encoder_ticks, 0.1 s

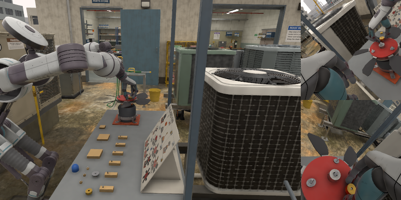R joints 142 27 -111 104 77 -47 48, 749 88 212, 1 -1 -100, 79 62 0, 28, tips 22 34 153, 34 82 155, 9 82 154. L joints 147 84 -98 115 96 -68 6, 637 413 330, 1 0 -100, -89 46 0, 27, tips 21 -35 153, 34 -81 155, 9 -82 155. Torso joints 378. Base. Camera 752 -1294 637, 10 94 -31, 99 -10 2
3658,2350,786,3230,2923,1515,2593,28,22,34,153,34,82,155,9,82,154,3718,3000,938,3356,3146,1278,2111,27,21,-35,153,34,-81,155,9,-82,155,378,0,0,2048

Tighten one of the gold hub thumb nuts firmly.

3616,2371,829,3183,3084,1557,2267,28,21,34,153,34,82,155,9,83,154,3717,2999,938,3356,3146,1278,2111,26,22,-35,153,33,-81,155,9,-82,155,377,0,0,2048
